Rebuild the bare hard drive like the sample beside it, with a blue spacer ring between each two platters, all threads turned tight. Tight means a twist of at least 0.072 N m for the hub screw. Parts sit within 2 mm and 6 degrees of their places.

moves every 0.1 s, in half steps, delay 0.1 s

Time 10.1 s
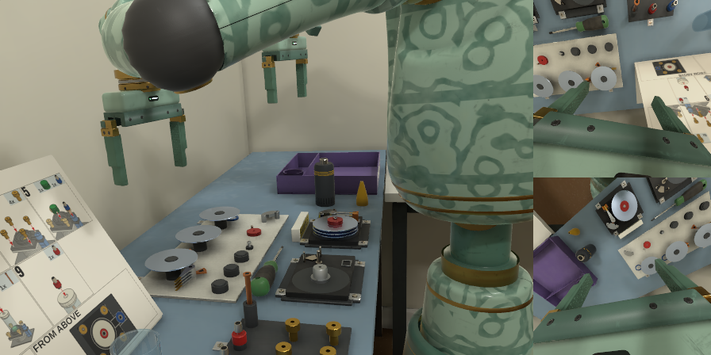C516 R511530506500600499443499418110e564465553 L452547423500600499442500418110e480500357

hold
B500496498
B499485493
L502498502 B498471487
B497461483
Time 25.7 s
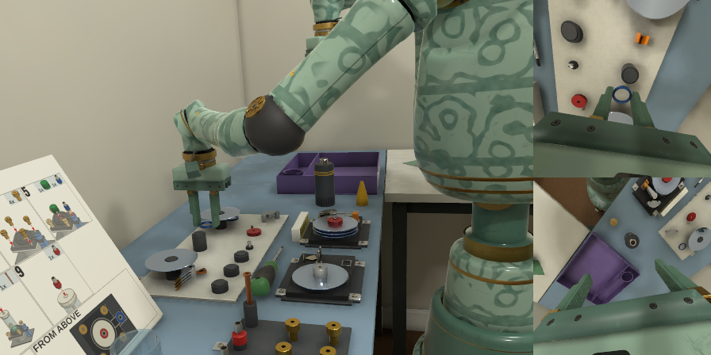C516 R539530547499600497425497434110e602466582 L464590478499600499403499526032e502530417

L580494422
L580498422
L580500422
L580500422
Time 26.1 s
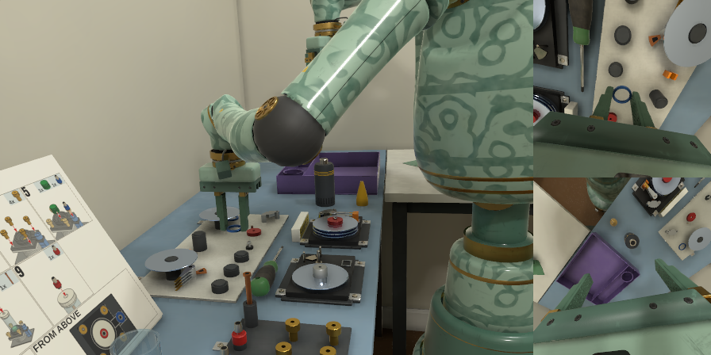C516 R539530547499600497425497434110e602466582 L480588462499600500403499526032e506528395

L580500422e529464413
L581500424
L580500422
L578500422
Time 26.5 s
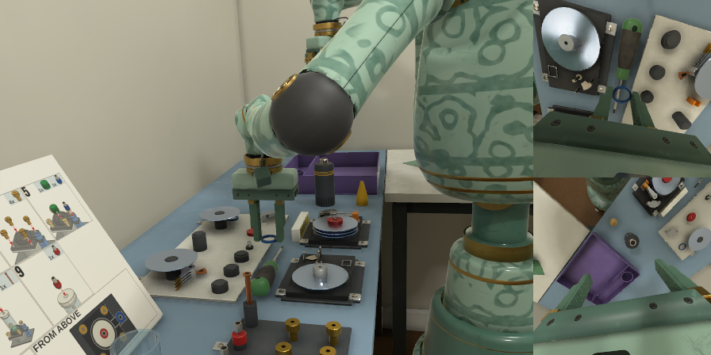C516 R539530547499600497425497434110e602466582 L500588443499600500403499526032e513517372

L575504427
L564510438
L545514457502502500500
L525518476
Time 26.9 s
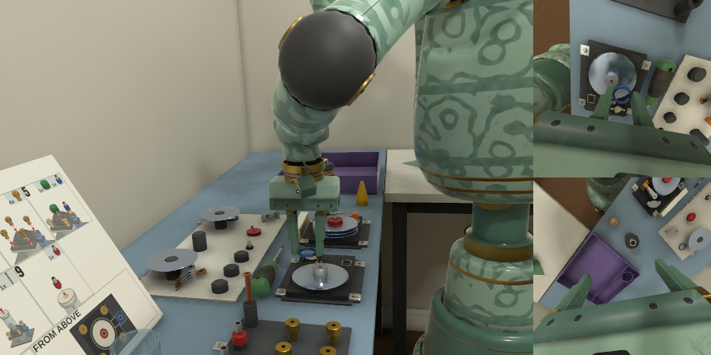C516 R539530547499600497425497434110e602466582 L513589430500600500403500526032e514506364

L510516491500500498500
hold
L500502500
hold
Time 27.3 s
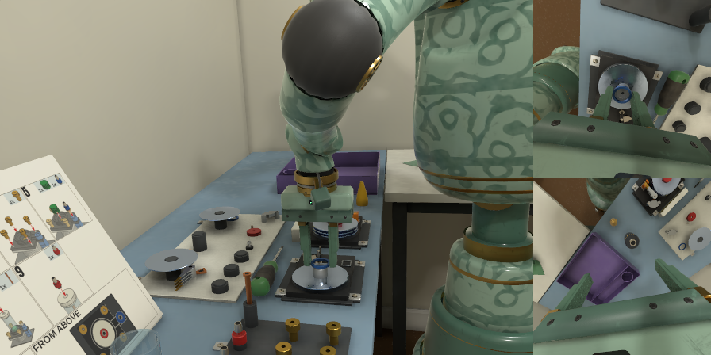C516 R539530547499600497425497434110e602466582 L517592427500600500404500527032e515504362

hold
L498500500
L498504500
L500508500499500502500
L500508500
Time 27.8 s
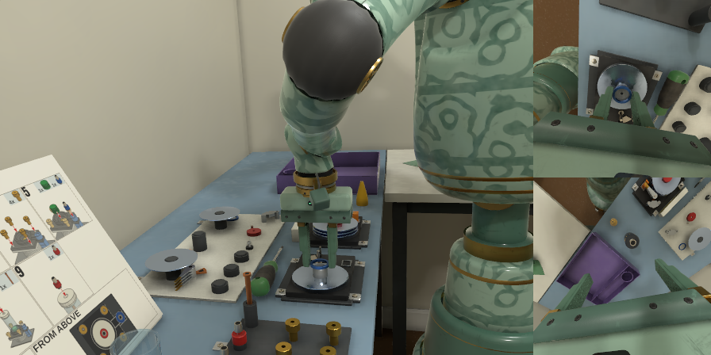C516 R539530547499600497425497434110e602466582 L516592427500600500404500527032e515505362

L500508500500500500500
L500510500
L500510500
L500510498
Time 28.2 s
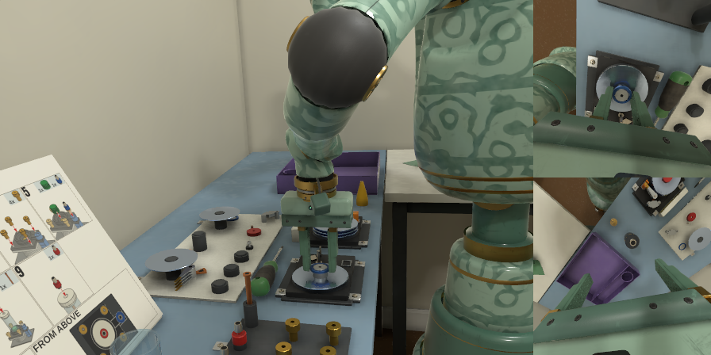C516 R539530547499600497425497434110e602466582 L516594427500600500404500527032e516507362

L500508498
L500508498
L500506500
hold
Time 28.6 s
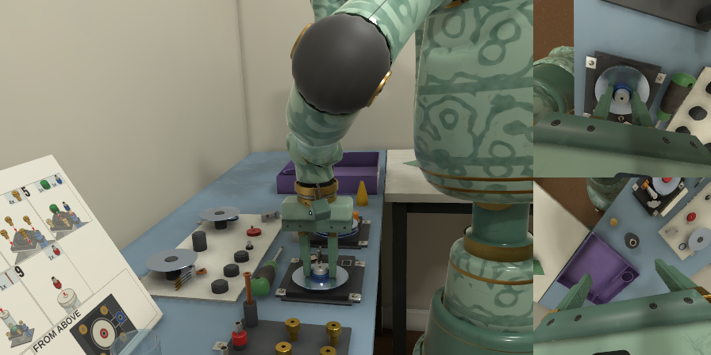C516 R539530547499600497425497434110e602466582 L516597427500600500404500527032e517509363

hold
hold
L500500498500500500540
L500500498500500500540
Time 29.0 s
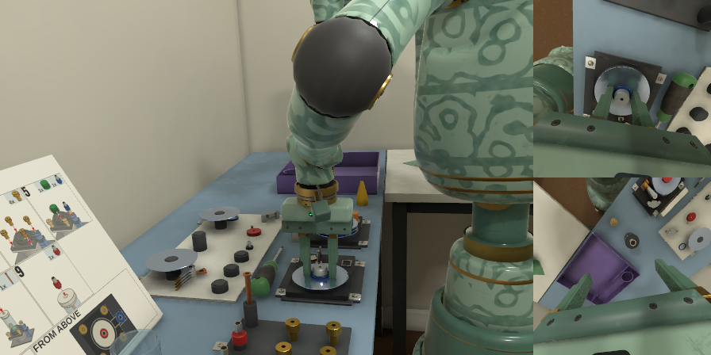C516 R539530547499600497425497434110e602466582 L516597427500600500404500527032e517509363

L500500500500500500540
L502500500500500500536
hold
hold
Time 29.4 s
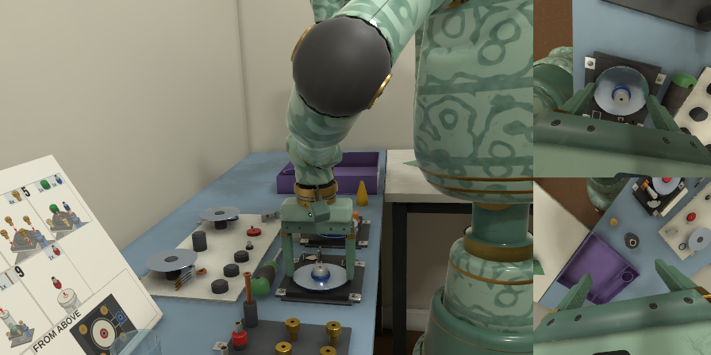C516 R539530547499600497425497434110e602466582 L516597427500600500404500527103e517509363

L500498500
L500486502
L497474505
L485466522e493502506
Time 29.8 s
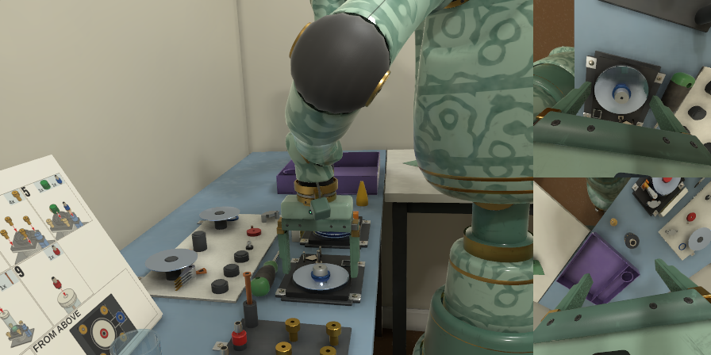C516 R539530547499600497425497434110e602466582 L516594427500600500404500527103e516507363

L471464544
L458472567
L447482582
L443490589
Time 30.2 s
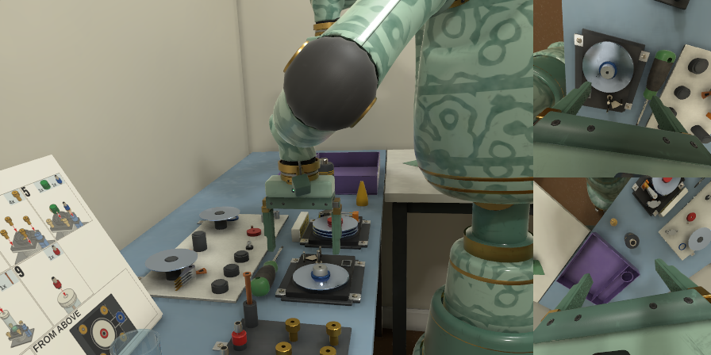C516 R539530547499600497425497434110e602466582 L509589438500600500404500527103e515513367

L443496591
L443498589
L441498590e481548595
L441498590e483538596
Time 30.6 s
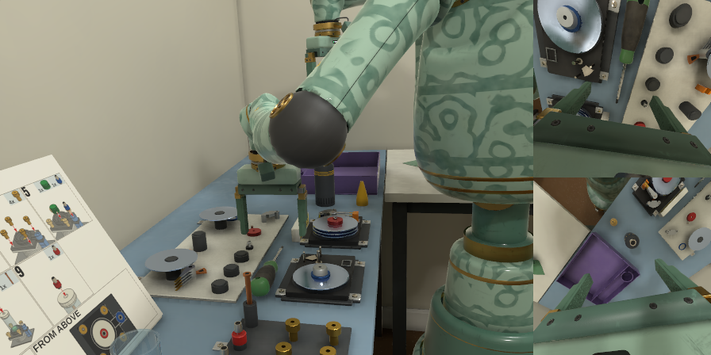C516 R539530547499600497425497434110e602466582 L494588460500600499404500527103e510529390

L441500592
L442500587500498502500
L440500588
L440498588
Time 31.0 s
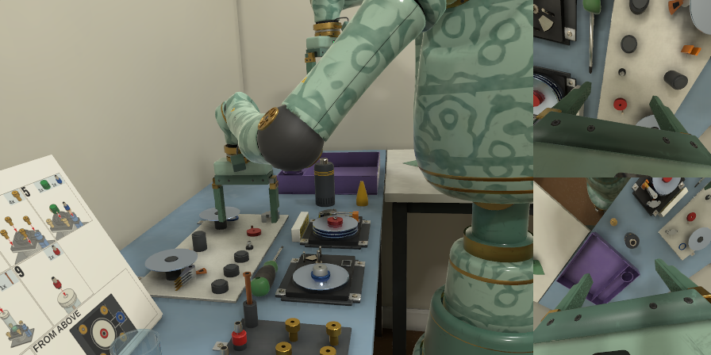C516 R539530547499600497425497434110e602466582 L483588478500600499404501526103e506533407

L442500587
L445500583
L451500573
L463500554
